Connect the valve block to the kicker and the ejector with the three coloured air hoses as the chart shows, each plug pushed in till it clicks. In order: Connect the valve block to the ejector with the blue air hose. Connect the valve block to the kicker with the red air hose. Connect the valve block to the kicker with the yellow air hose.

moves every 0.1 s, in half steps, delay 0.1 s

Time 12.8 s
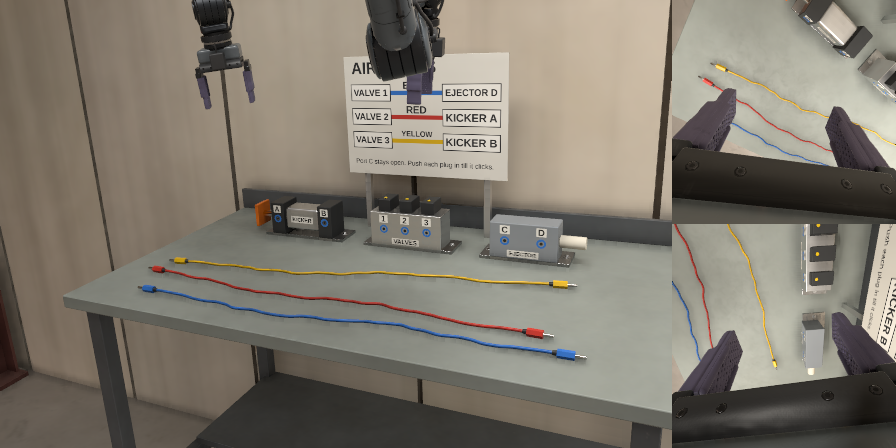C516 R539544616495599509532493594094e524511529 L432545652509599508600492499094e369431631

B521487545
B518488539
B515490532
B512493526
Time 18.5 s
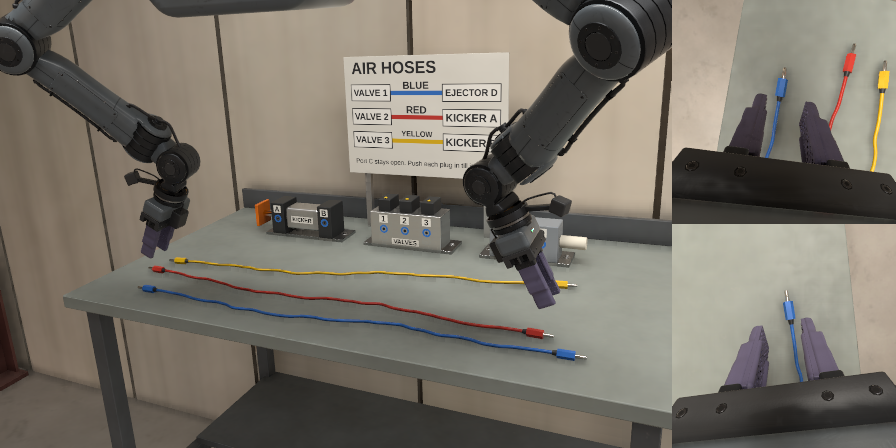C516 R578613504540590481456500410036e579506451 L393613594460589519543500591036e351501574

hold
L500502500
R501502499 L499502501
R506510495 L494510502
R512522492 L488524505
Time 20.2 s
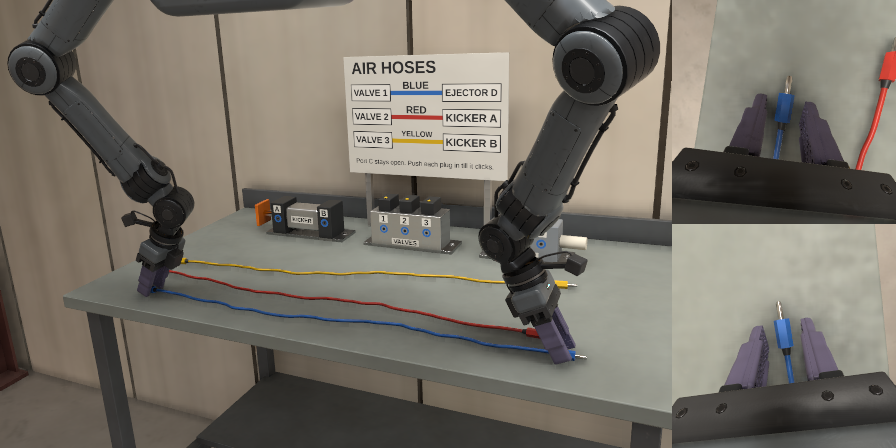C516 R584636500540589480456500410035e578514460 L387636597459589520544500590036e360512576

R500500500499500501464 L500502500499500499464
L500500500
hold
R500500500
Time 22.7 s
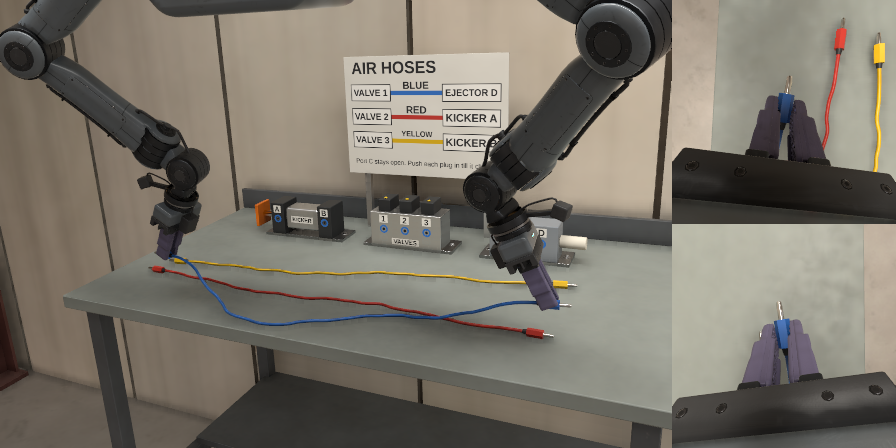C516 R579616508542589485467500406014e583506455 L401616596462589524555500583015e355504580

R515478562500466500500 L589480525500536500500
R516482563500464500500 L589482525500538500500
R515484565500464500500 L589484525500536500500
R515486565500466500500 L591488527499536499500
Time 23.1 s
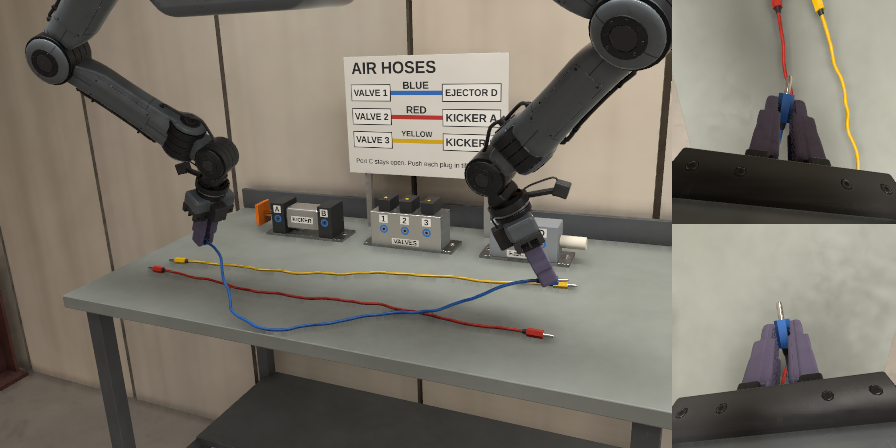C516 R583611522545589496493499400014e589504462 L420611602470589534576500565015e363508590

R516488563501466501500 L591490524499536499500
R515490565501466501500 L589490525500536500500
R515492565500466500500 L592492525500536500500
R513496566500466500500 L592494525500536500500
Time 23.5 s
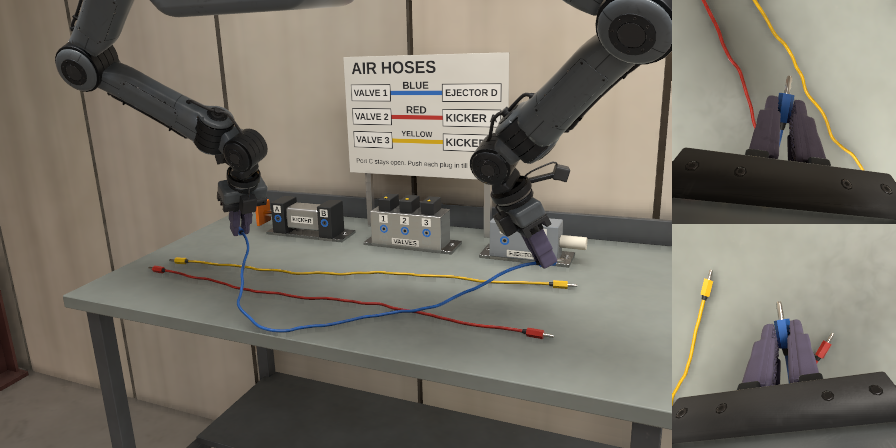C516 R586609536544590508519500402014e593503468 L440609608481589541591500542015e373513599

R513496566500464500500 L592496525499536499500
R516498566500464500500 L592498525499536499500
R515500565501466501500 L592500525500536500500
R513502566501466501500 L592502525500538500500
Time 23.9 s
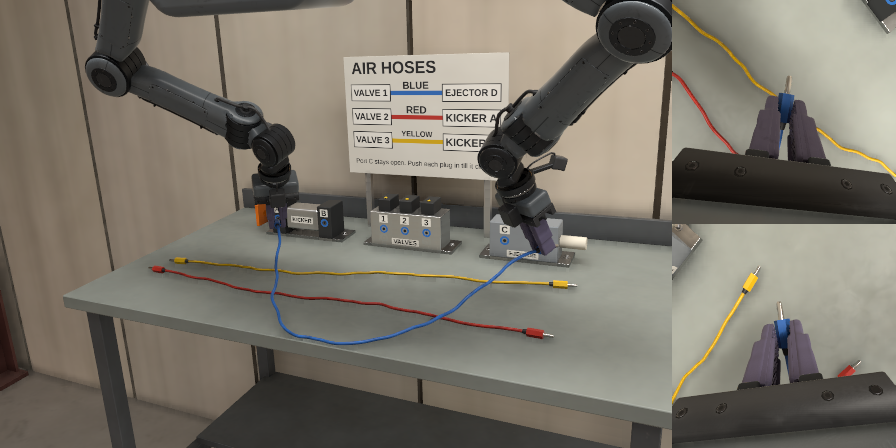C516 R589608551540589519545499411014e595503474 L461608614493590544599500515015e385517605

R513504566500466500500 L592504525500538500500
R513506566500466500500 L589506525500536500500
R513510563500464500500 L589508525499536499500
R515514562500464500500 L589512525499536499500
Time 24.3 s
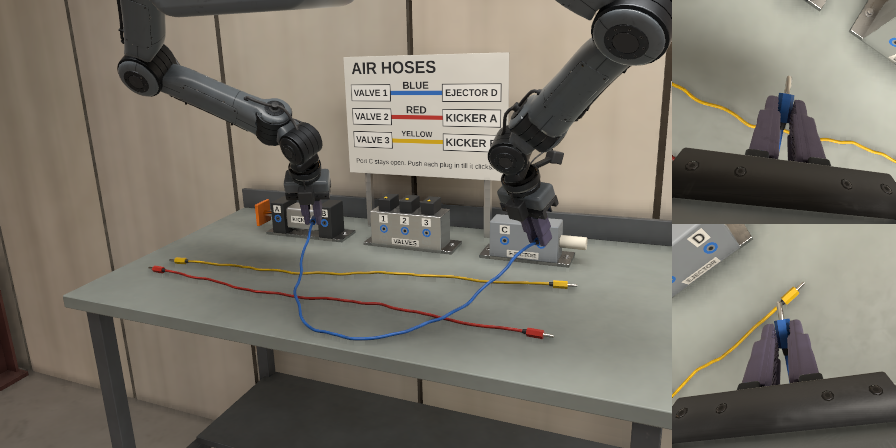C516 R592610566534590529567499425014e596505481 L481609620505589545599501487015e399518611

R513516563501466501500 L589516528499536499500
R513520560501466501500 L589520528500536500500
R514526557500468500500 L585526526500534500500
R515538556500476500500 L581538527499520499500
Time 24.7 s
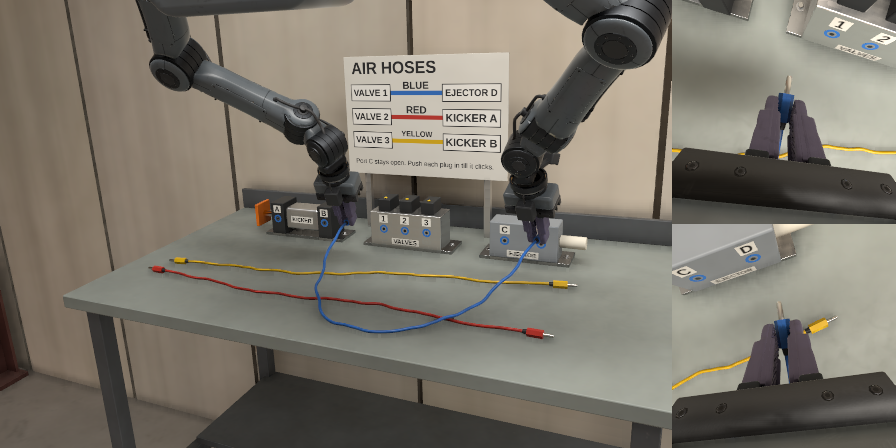C516 R595614579524590537584500446014e596507490 L501614626517590541592501460015e414517616

R514548555500486500500 L570548531499506499500
R512544538 L548544524
R507532520 L522534515
R504518507 L505520506501500499500
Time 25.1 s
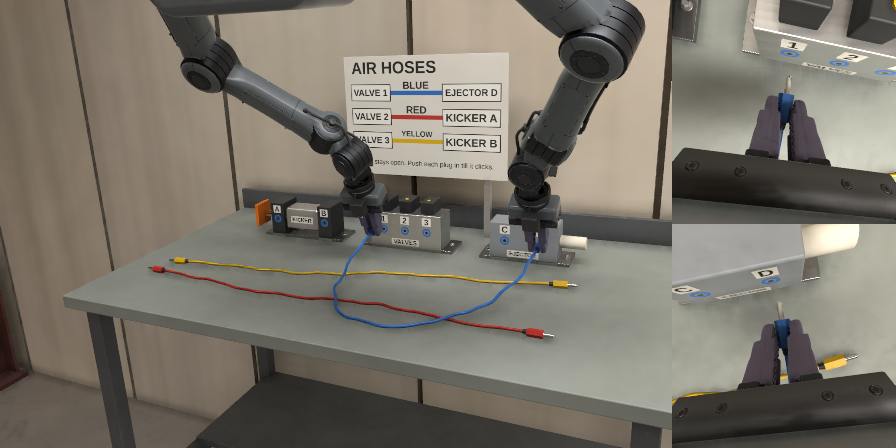C516 R598623589521590539589500454014e592512501 L514623632520590539589500455015e431519614

hold
hold
hold
R501500507 L500502508
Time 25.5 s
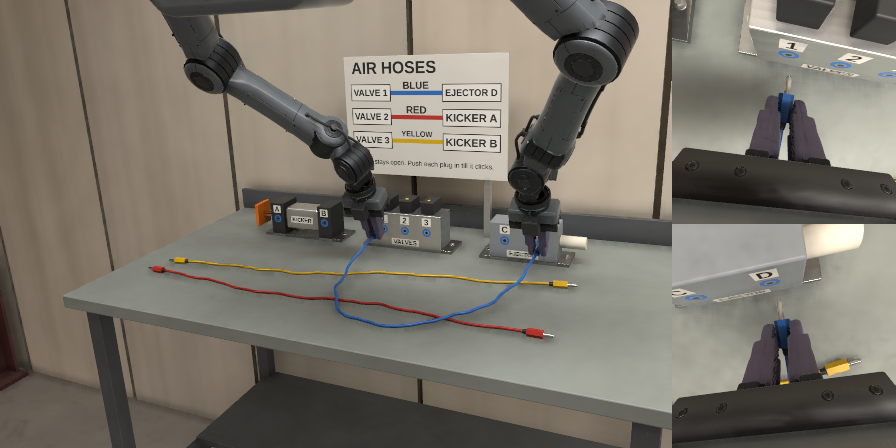C516 R598625590521590539588500453014e590513503 L514625633521589540589500454015e433520613

R501502516500498500500 L502504514
R503502521 L504502520
R504502520 L507500520
R507500517 L509500519
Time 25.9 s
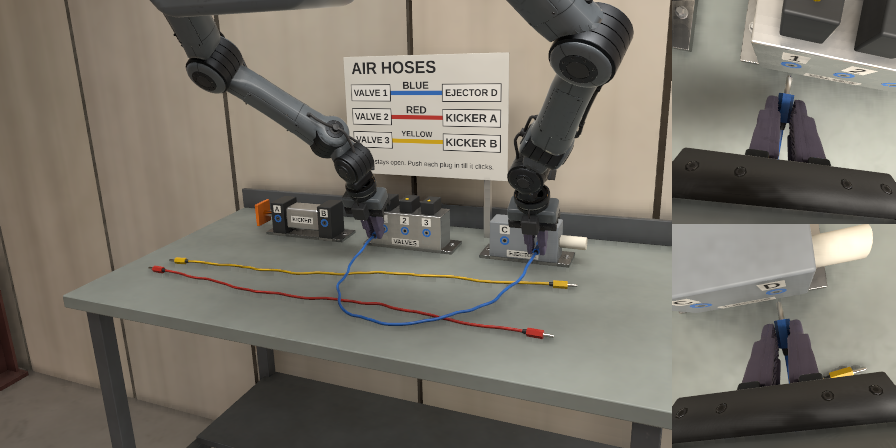C516 R598625593521590539589500454014e590514505 L515625636520589540589500454015e434519613

R507500517 L509500516
R506500513 L506500513
R506500510 L505500512
R505498509
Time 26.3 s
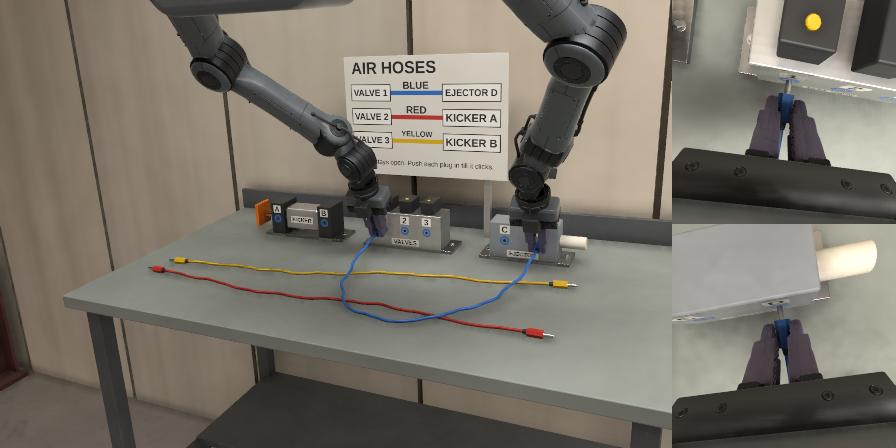C516 R600625596521590539589500454014e589515509 L516625639521589540589500454015e436519613

hold
hold
R510496518 L509496519
R517494531 L514494531
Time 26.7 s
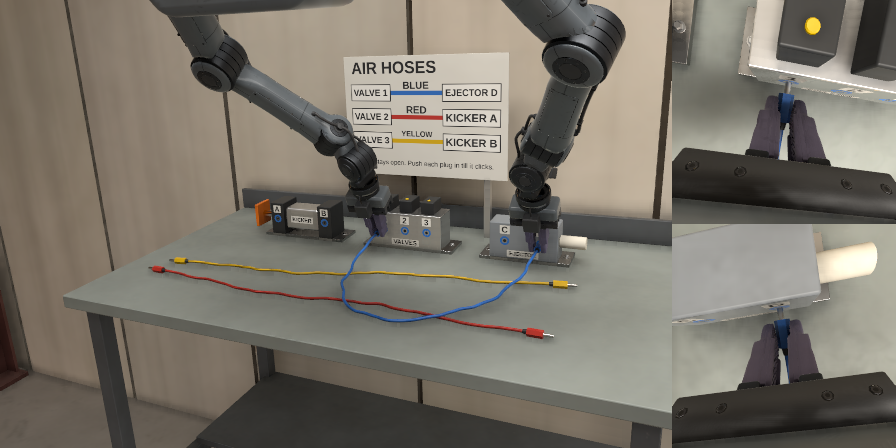C516 R600625596520590539589500454014e588514509 L516625639521589540589500454015e436519613

R519490537 L518492535
R518488535 L518490535
R518488532 L516488534
hold
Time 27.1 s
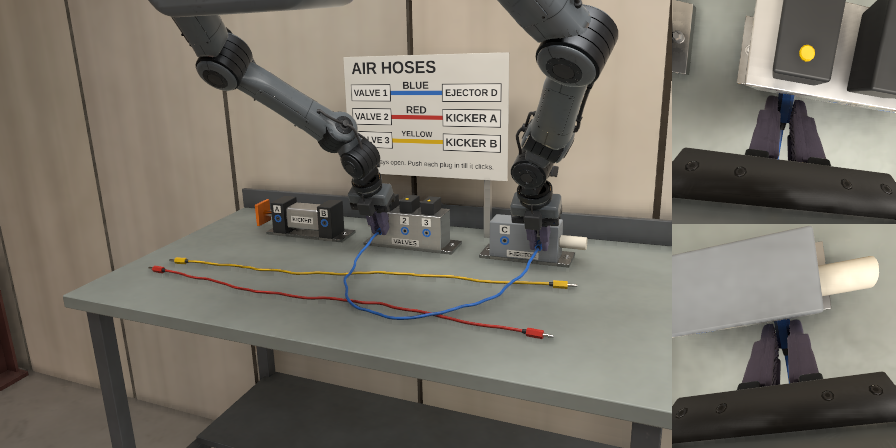C516 R601625599520591537589499455014e588514514 L518625642519590538589500454015e439518613

hold
R509492516 L509492519
R502496506 L504496507
R499498499 L499498501
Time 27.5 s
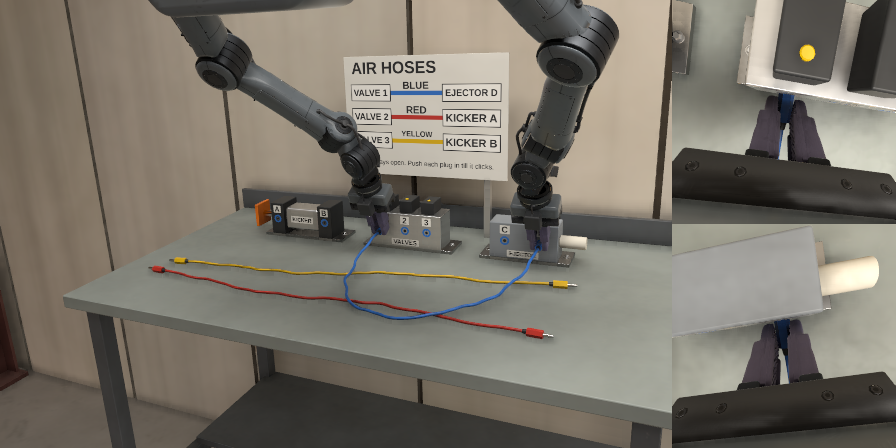C516 R601625599520590538589499454014e588514513 L518625642520590538589500454015e439518613

R498498494 L497500497
R496498493 L496500496
hold
hold
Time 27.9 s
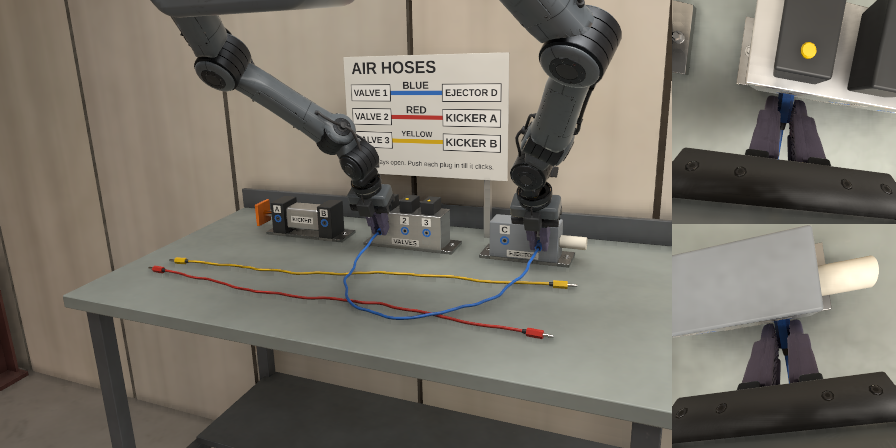C516 R601625599521590539589500454014e588515512 L518625642521589540589500454015e438519613

R496498493500500500522 L496500496501500501522
hold
hold
hold
hold
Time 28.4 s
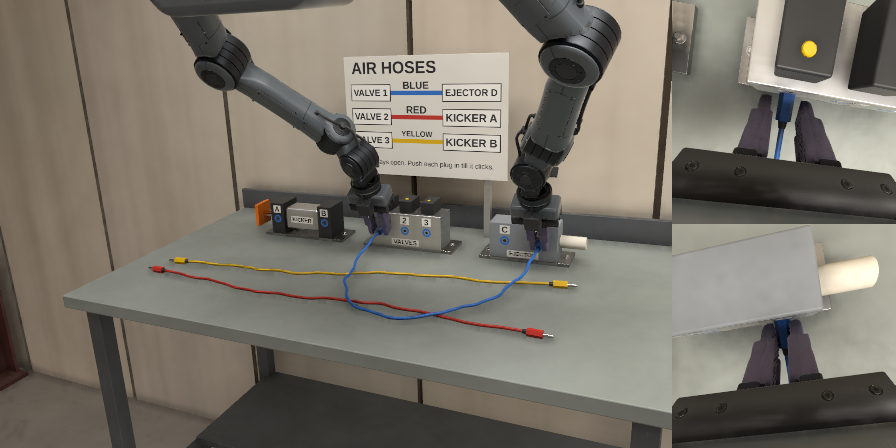C516 R601625599521590539589500454015e588515512 L517625642520589540589500454034e438518613

hold
hold
hold
R497494497 L496494498
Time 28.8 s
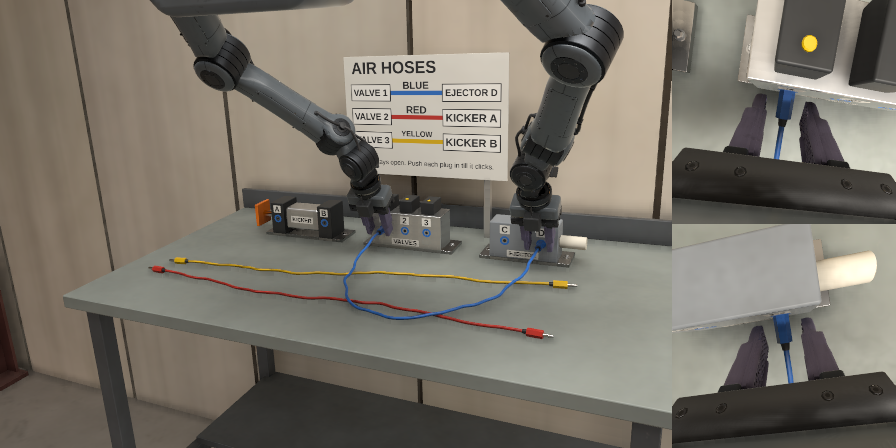C516 R601625598521590539589500454036e588515510 L517625641520589540589500454037e438518613

R495482491 L490480495
R491470478500504500500 L471470491500498500500
R484462461500512500500 L440464487500496500500
R478466448500522500500 L416466484500488500500
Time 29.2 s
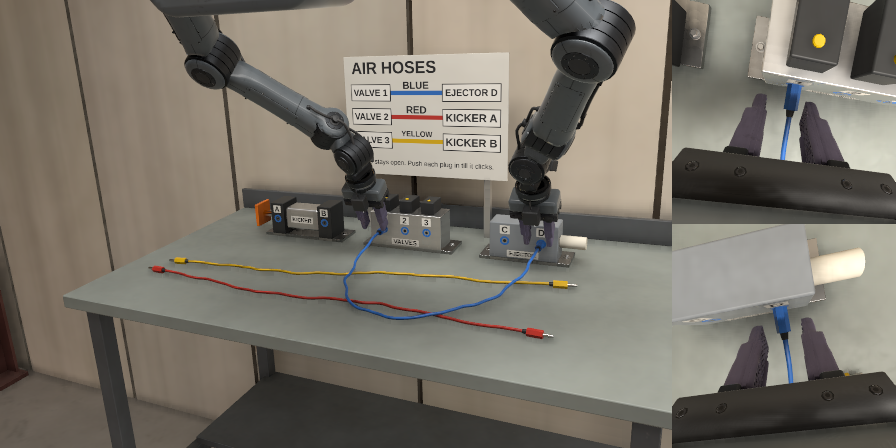C516 R599620595522589539588500452036e591513507 L513620640520589540589500455037e433517615

R478476448500530500500 L410474486500474500500
R482482449500534500500 L410480489500466500500
R482486449500536500500 L407484489500464500500
R479490446500536500500 L404488489500464500500
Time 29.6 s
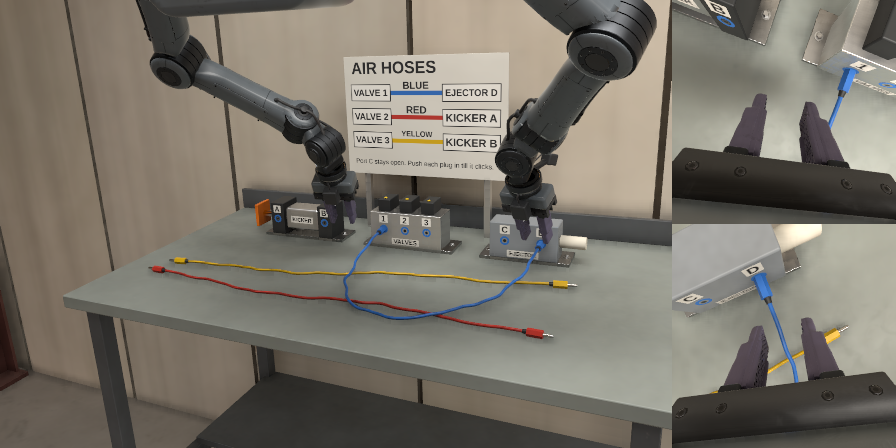C516 R595615583530589533574500433036e593511496 L493615636512589544596500473037e414516617

R479492446500534500500 L406492490500464500500
R480492448500534500500 L406494490500464500500
R479494446500536500500 L406494490500464500500
R479496446499536499500 L406496490500464500500
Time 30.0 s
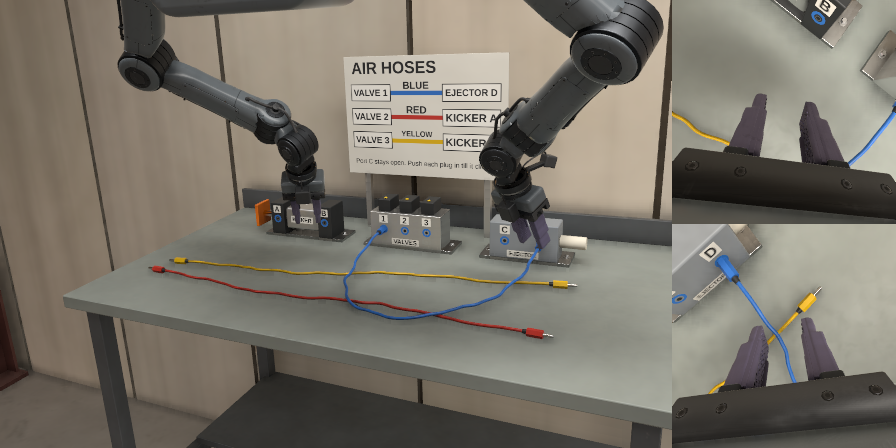C516 R590613571538589524554500416036e592512488 L472613634500589545600500500037e399516614

R479496446499534499500 L407498489499464501500
R479498446500534500500 L406498490500464503500
R479500444500534500500 L404500489501464501500
R478500445500534500500 L404500489500466500500
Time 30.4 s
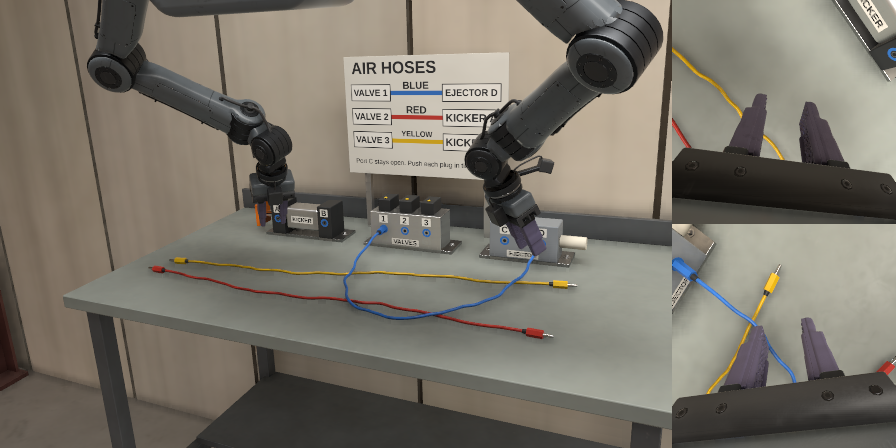C516 R586612559543589513529500404036e589514482 L451612631487589543596500528037e385515607

R476500446500536500500 L406500490500466500500
R478502445499536499500 L407502489501464501500
R478504445499534499500 L407504489501464501500
R478504445500534500500 L407504489500464500500
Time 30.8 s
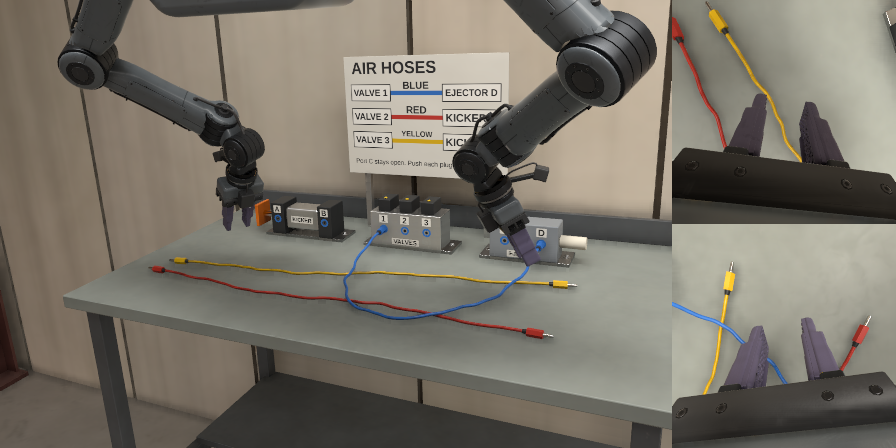C516 R581612546545589501503500400036e584516475 L430612628476589538585500553037e373512600

R475506445500536500500 L407504489500464500500
R475508445499536499500 L406506487500466500500
R476508446499534499500 L406508487500466500500
R478510448500534500500 L410510489499464501500
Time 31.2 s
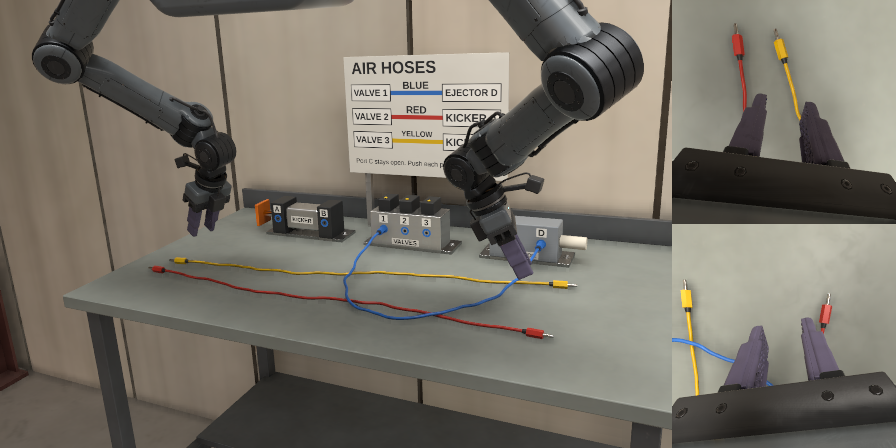C516 R576613534544589489476500403036e576519467 L409613626467589531568500573037e364508593

R477514451500534500500 L414514488499466501500
R483514459500528500500 L428514492500472500500
R489514475500518500500 L451514496501480501500
R497510487499510499500 L476512497500488500500
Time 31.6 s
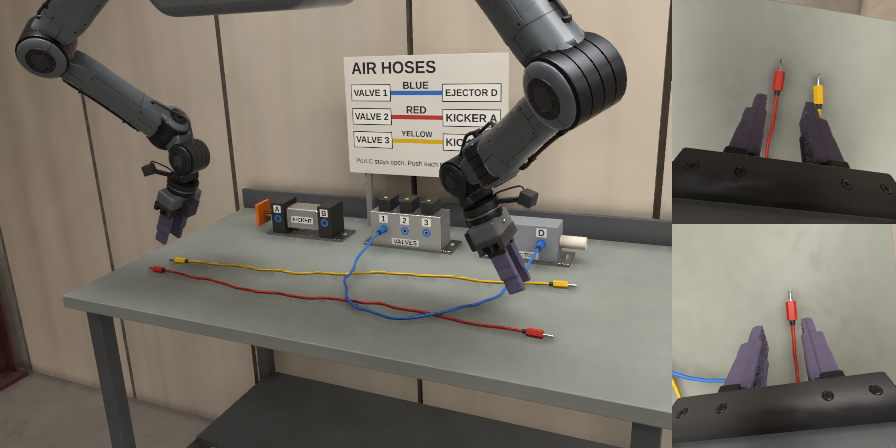C516 R571616524540589479455500411036e569521461 L392616624461589522549500587037e359504589

R500504497
hold
hold
hold
R507510493 L493510504
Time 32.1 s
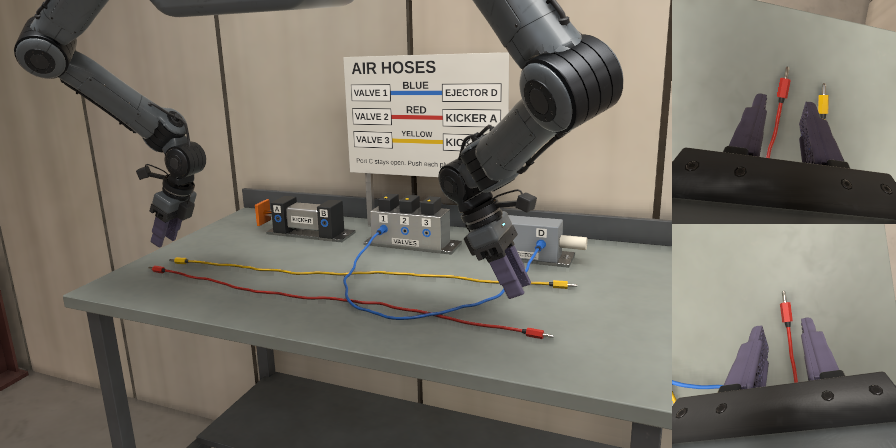C516 R571617524540589478452500412036e568522461 L390617623460589520546500589037e358504588

R515524490501502501500 L484524509500502500500
R524548484501506501500 L478548511
R525566483500506500500 L475566514500504500500
R518562487 L484562509
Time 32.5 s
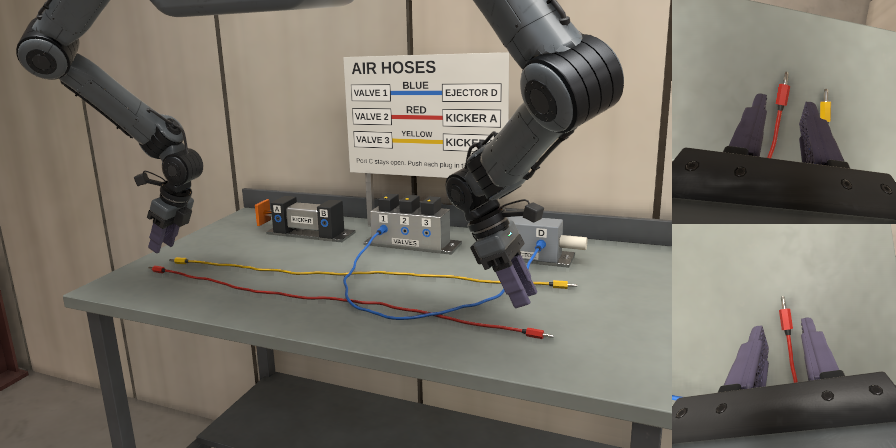C516 R574623521539589477450500413036e568522462 L387623625460589521547501588037e360506589

R509550495 L494548505
R501536499 L499534501
R500522500 L500522500
R499510501 L500512500
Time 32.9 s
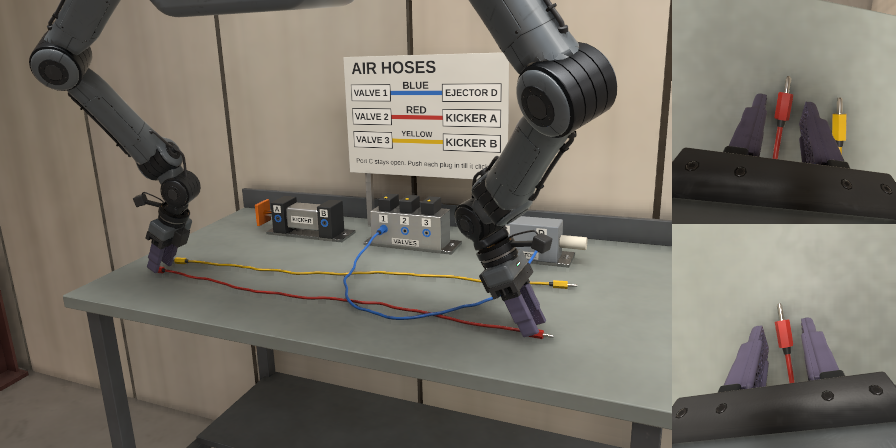C516 R577635520539589477449500414036e569525467 L385635626460589521548501588037e365511589

hold
hold
R500500500500500500464 L499500499500500500464
hold
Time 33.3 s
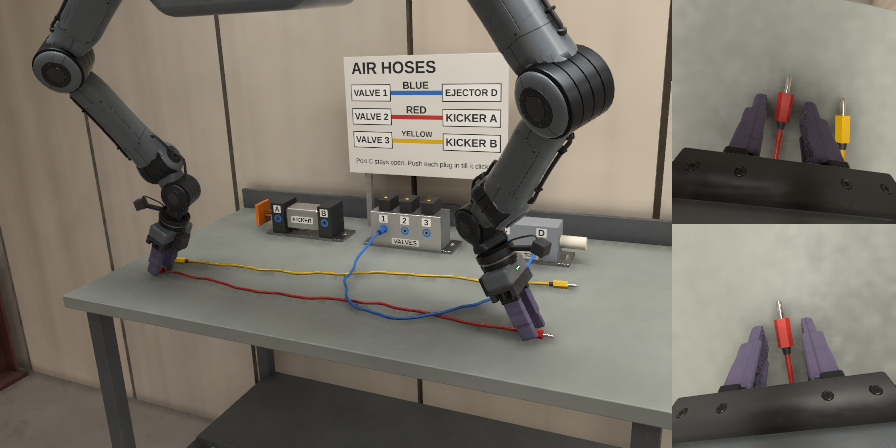C516 R576636520539589477449500414036e568525468 L385636626460589521548500588037e365512589

hold
hold
hold
hold
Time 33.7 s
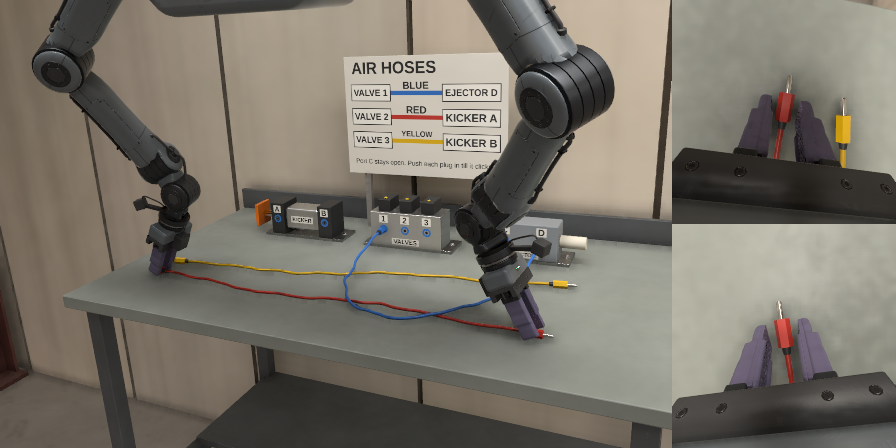C516 R577636520539589477449500414022e568525468 L385636626460589521548500588020e365512589

hold
hold
R500498500 L500496500
R497484500 L504484499
R493466504 L507466496
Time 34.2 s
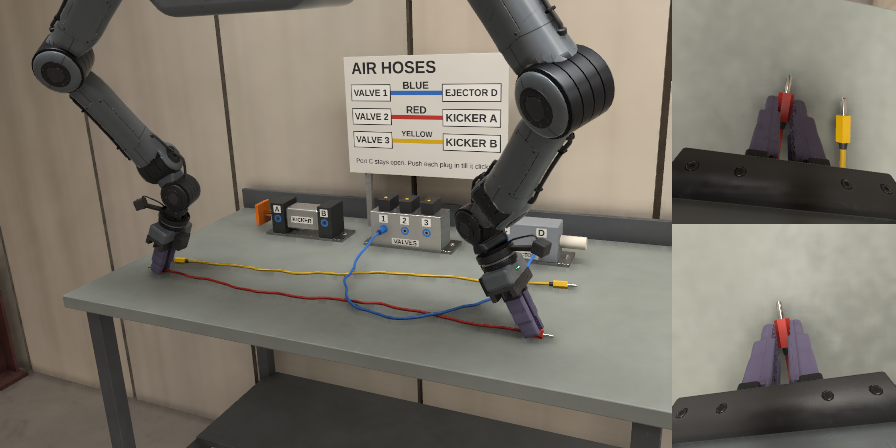C516 R577636520539589477449500414014e568525468 L385636626460589521548500588015e365512589

R484442509 L513442491
R478426514 L522426489
R479436513 L522436489
R485458510 L516460491
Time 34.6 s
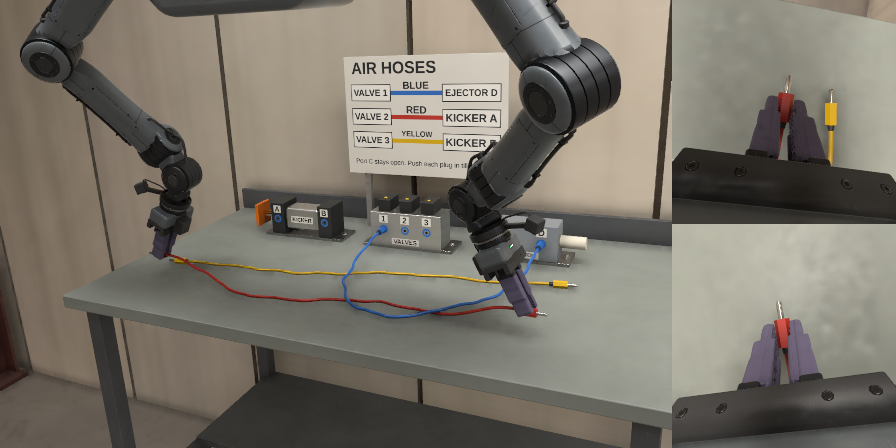C516 R573624522539589477449500414014e568523462 L388624624461589522548500588015e360506589

R491480505 L509482495
L503494500
R500500500
hold
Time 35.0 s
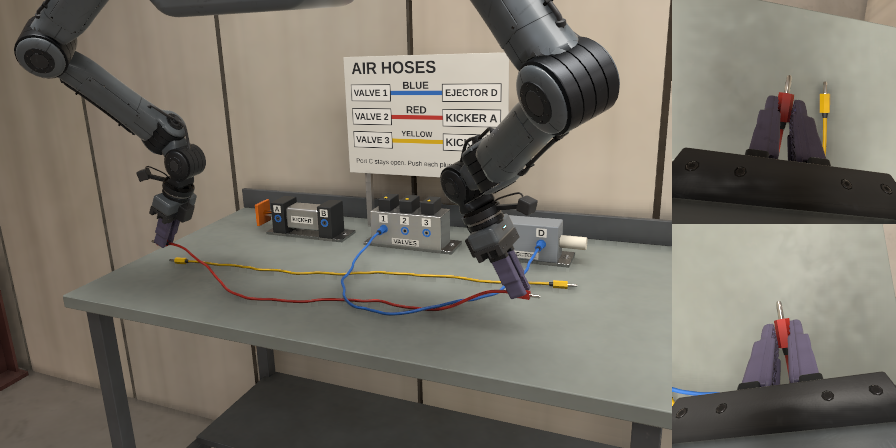C516 R571618523539589477449500414014e567522461 L390618623460589521548500588015e358504588

R500500503
R497496511500496500500 L505496503500506500500
R489490523500488500500 L512490508500512500500
R480482544500478500500 L522482518500520500500
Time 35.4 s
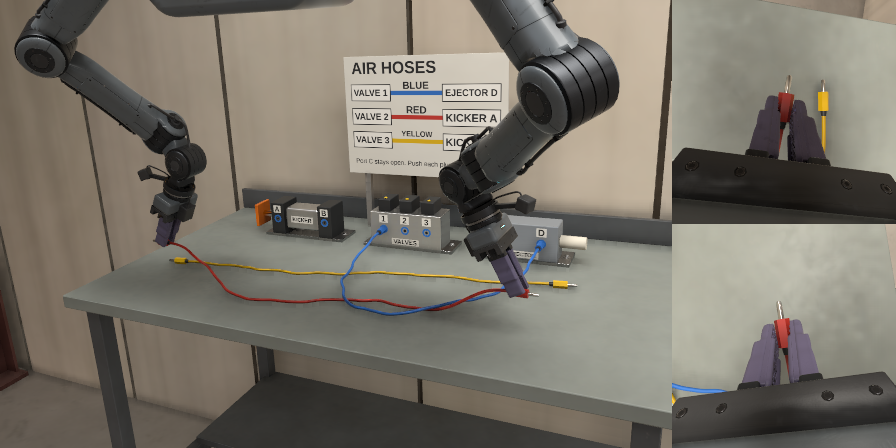C516 R570618525539589478451500413014e567523461 L391618624461589523551500586015e358504589

R474478561500468500500 L530478524500528500500
R469478573500464500500 L538478531500532500500
R467480575499464501500 L541480531500532500500
R466482576500464503500 L542482532500534500500
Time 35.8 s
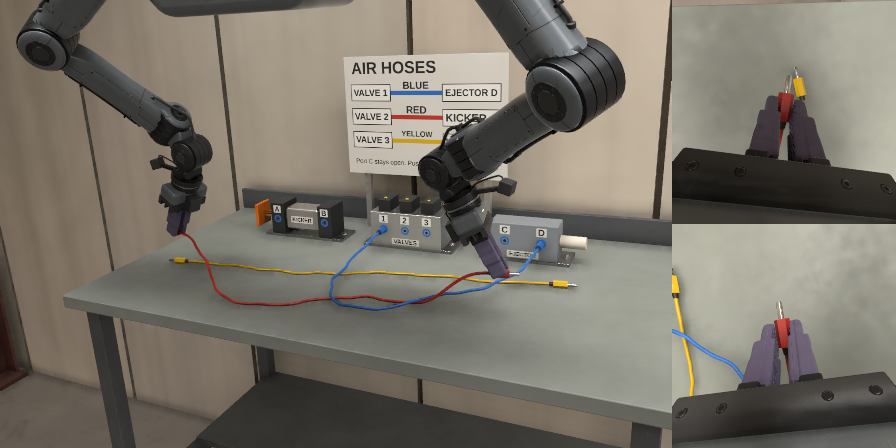C516 R565613538544589488474500404014e572523470 L398613629466589530568501574015e358501593

R465486574501464501500 L541484534501534499500
R466488576500462500500 L543486534501534499500
R466488576500462500500 L545488532500534500500
R466490576501464501500 L543490534500534500500
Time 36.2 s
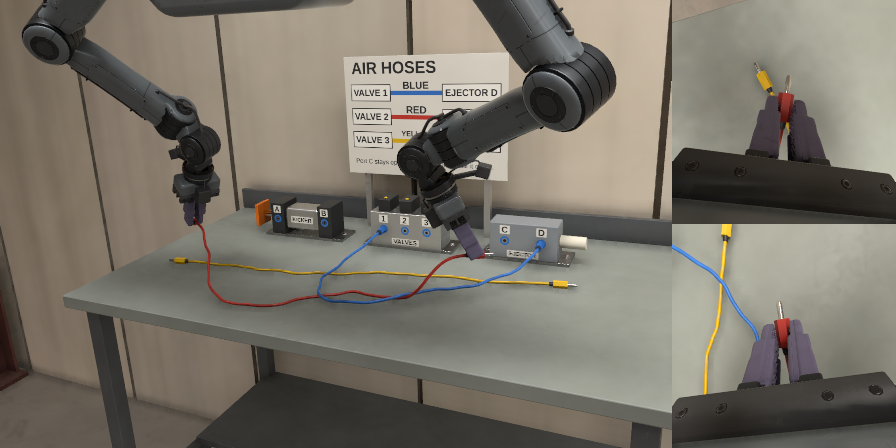C516 R557610555546589500502499400014e575526483 L408610637475589538584500553015e360499598

R464494577501464501500 L543492534499534499500
R464496577500464500500 L543494534499534499500
R466496579500464500500 L545498535501534499500
R464498577500462503500 L546500534501536499500
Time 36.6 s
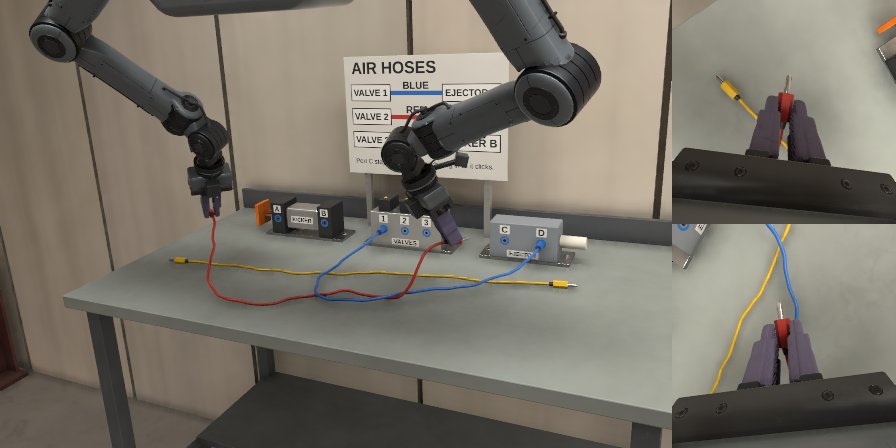C516 R549609572544589513530499404014e576526498 L417609644486589543595500530015e362498601

R464500577500462503500 L545502532500536500500
R464502577500464500500 L545504532500534500500
R466504576500464500500 L545506532500534500500
R466506576501464501500 L544508531500534500500
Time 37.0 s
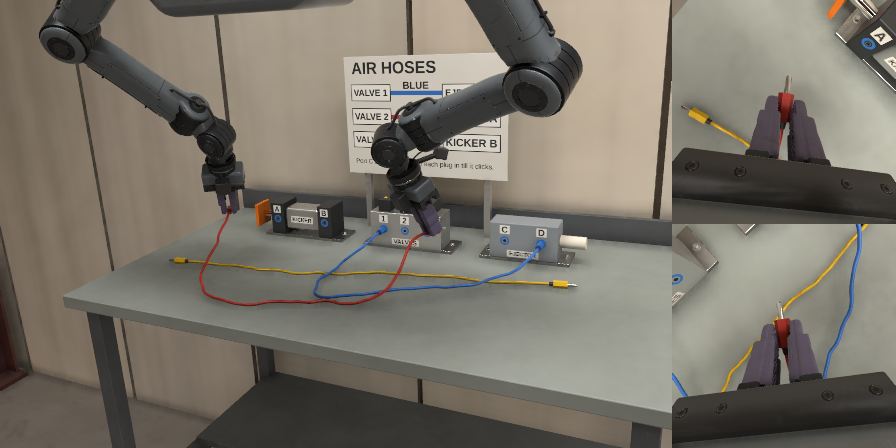C516 R541609589538589525555499417014e575525513 L427609652498589545600501503015e365499605

R467508577501464501500 L542512532499534499500
R467512577500462500500e484484563 L542514532499534499500
R467516577500462500500 L539518529500534500500
R469520573501464501500 L538522528500534500500
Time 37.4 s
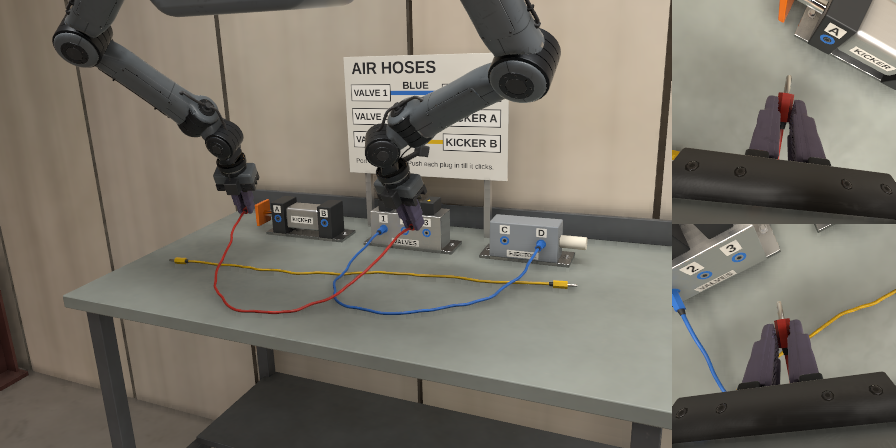C516 R533611606530589534577499436014e572522528 L436612659510589544597500477015e370501608

R472526573501466501500 L537526529501532499500
R474538574499476501500 L535538530500526500500
R479548570499488501500 L532546530500516500500
R489546550 L523542523500508500500
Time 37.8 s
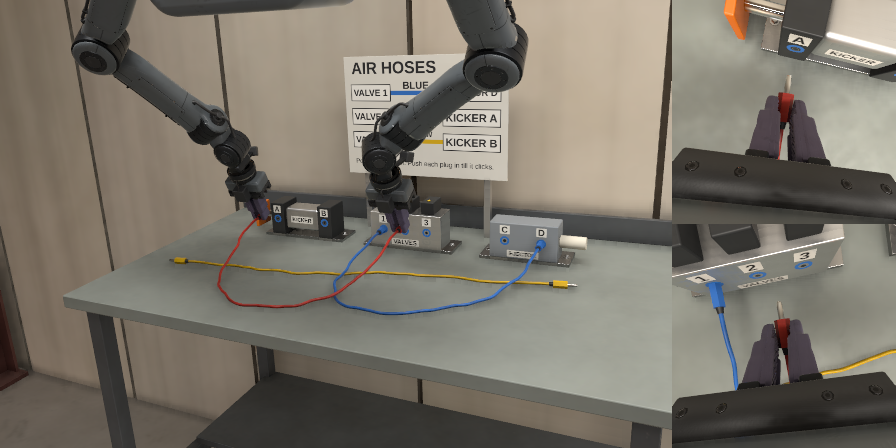C516 R527619622521589539589499453014e563519542 L444620666519589541590500456015e377506610

R500536527 L512532513
R502520509 L504518504
hold
hold
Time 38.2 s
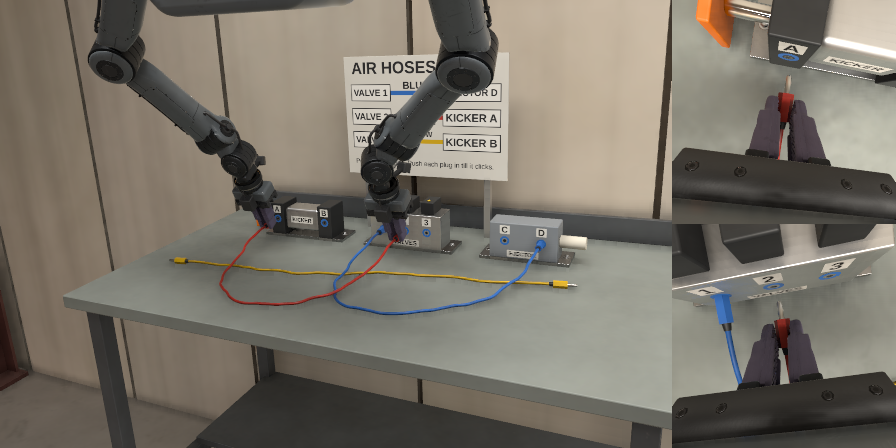C516 R527625628521589540589500454014e553519548 L447626668520589540589501455015e384511611

R501500504 L500498508
R502500511 L502498514
R505500517 L505498517
R506500516 L505498517
R506500513501500499500 L506498516
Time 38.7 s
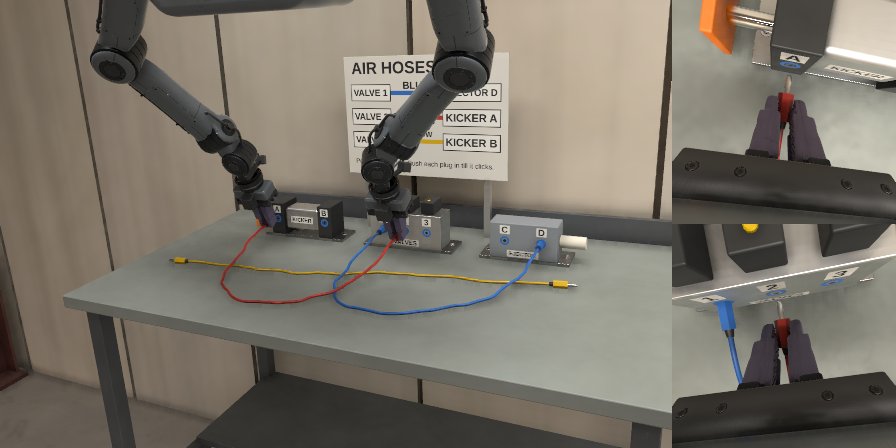C516 R527625630521589540589500454014e551519549 L447625671520589540589501455015e386511612

R508498512 L508500515
R506500510 L508500512
R505500509 L505500512
R505500506
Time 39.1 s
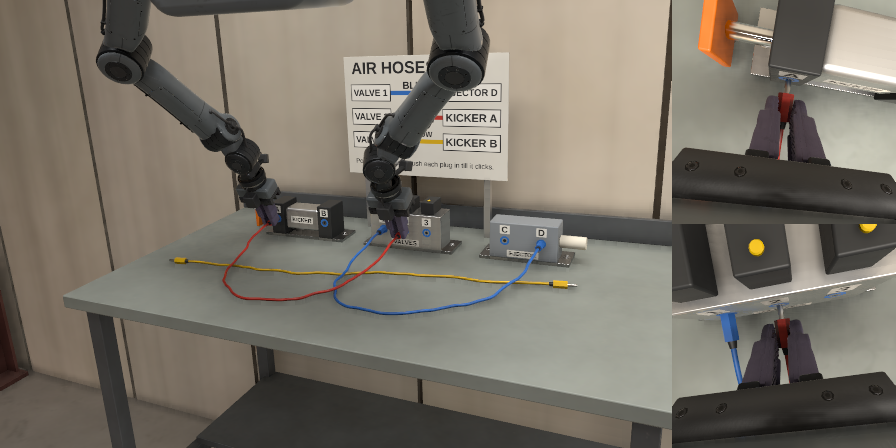C516 R528625633521589540589500454014e549518550 L448625674520589540589500455015e388512613

R504500504 L502498506
hold
hold
R509498516 L509496519
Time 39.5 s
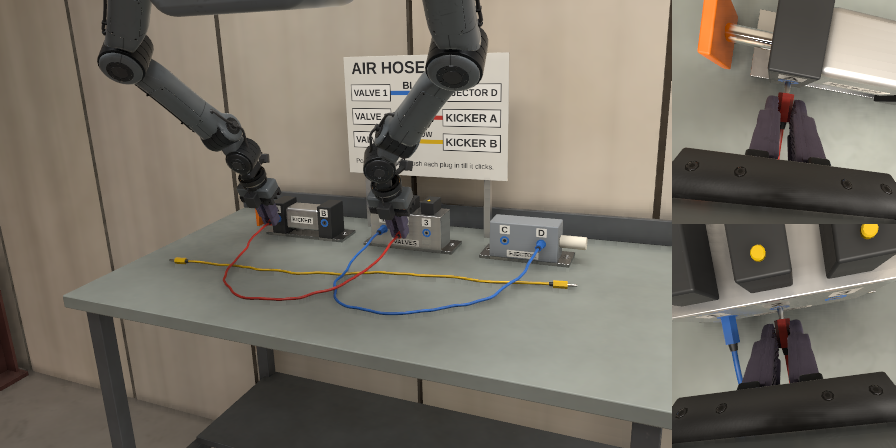C516 R529625633521589540589500454014e549518551 L449625674520589540589501455015e389512613

R517496528 L514494531
R519492534 L518492535
R519490534 L518488535
R517490531 L518488535
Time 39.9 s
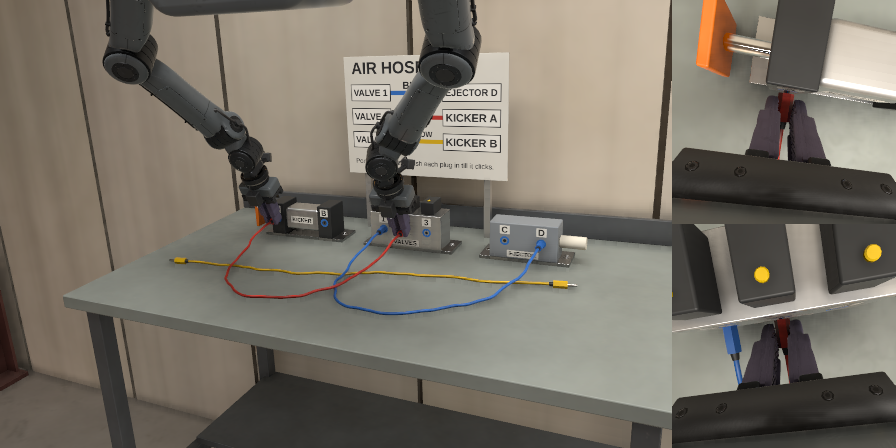C516 R530625636520590539589499454014e547517553 L450625676519590539589501454015e391512614

hold
hold
R509494516 L509492519
R504498504 L504496507
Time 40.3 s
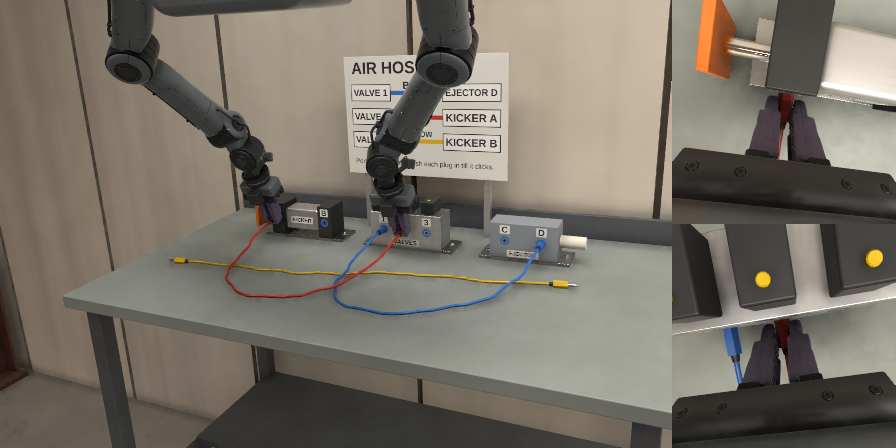C516 R530625636520590538589499454014e546516554 L450625677519590538589501454015e392512615

R500500497 L501498501
R496502493 L497500497
L497500497
R498500491
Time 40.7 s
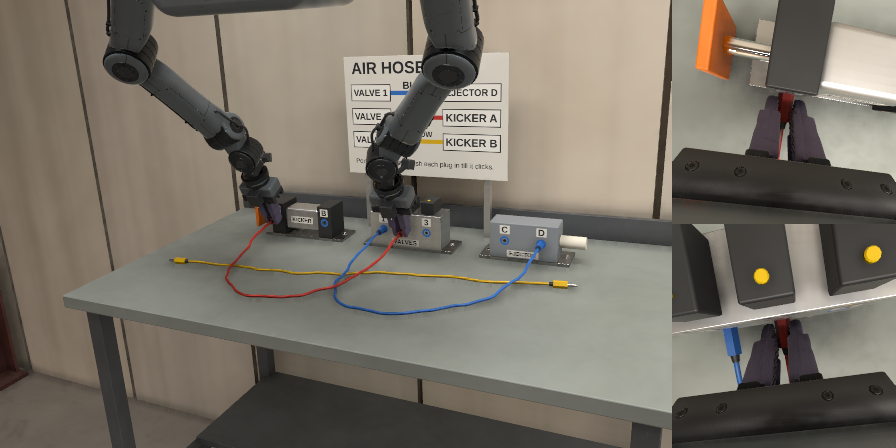C516 R530625636521589541589500454014e547518552 L450625677520589540589500454015e391512614

hold
hold
R498502491497500500522 L497500497500500500522
hold
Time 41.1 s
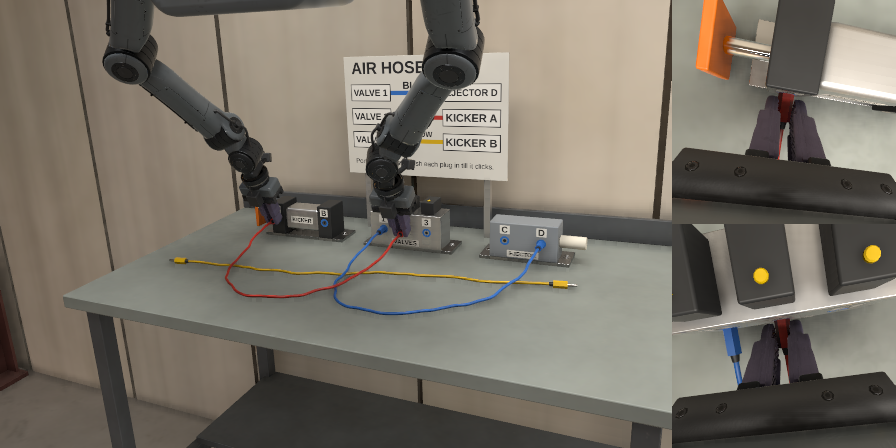C516 R530625636521589541589500454014e548518552 L450625677520589540589500454015e390512614

hold
R496500493500502500500
hold
hold
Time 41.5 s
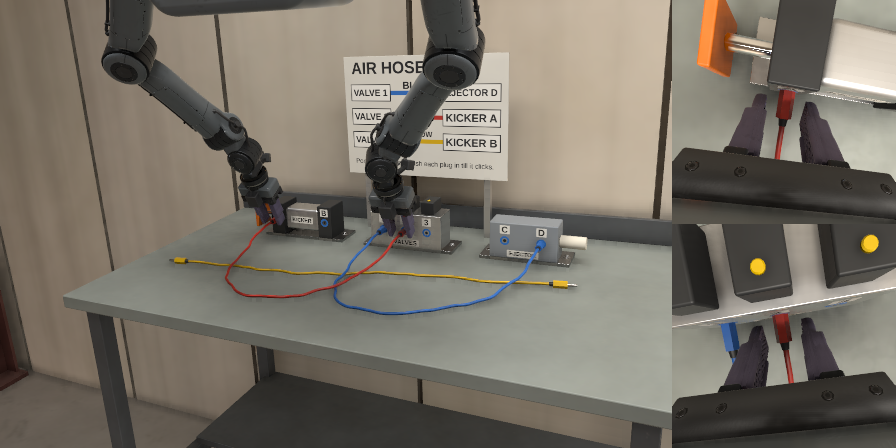C516 R529625634521589540589500454036e548518552 L449625676520589540589500454037e390512614

R500500497 L500498497
R500490494 L496484493
R503478489 L489472488500498500500
R518466476500504500500 L480466483500486500500
